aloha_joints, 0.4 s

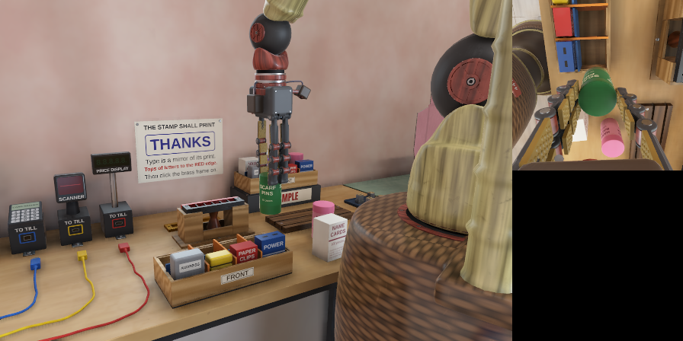R joints 3 -9 36 117 -3 35 -72, 414 -27 1002, 1 -3 -100, 95 -31 2, 46. Torso joints 257. Camera -69 573 1179, 64 -74 -22, -75 -66 1
[0.049, -0.159, 0.622, 2.050, -0.057, 0.616, -1.256, 0.35, 0.257]

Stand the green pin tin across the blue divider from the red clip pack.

[-0.151, -0.069, 0.652, 1.981, -0.031, 0.563, -1.061, 0.32, 0.257]
